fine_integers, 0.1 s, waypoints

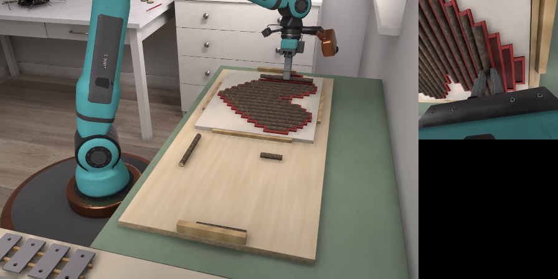R 697 106 59, -7 -19 -98, 34 92 -20, 12. Camera 372 -1155 603, 4 85 -52, 100 -6 -2
69660,10595,5863,-5442,-30449,3095,1240

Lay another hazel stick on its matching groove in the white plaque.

69670,10519,4931,-5432,-30466,2929,0
